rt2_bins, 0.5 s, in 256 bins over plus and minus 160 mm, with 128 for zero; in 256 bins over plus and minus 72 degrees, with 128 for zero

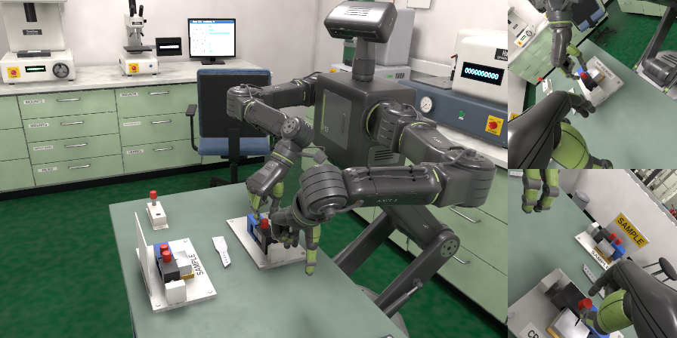R 394 211 91, 1 1 -100, 95 30 1, 11, tips 16 30 125, 15 67 125, 7 45 63, -10 43 56, -22 42 51. L 407 431 127, 0 0 -100, 4 100 0, 77, tips 15 -1 124, 24 -92 126, 6 -93 125, -10 -40 66, -22 -39 59. Base. Camera 729 1055 611, -31 -86 -40, -94 33 2

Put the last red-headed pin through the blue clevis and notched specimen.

0 173 81 143 128 128 128 196 128 125 128 128 129 128 128 127 136 128 127 132 128 127 131 128 128 128 128 128 128 51 128 128 128 128 128 128 128 128 128 128 128 128 128 128 128 128 128 128
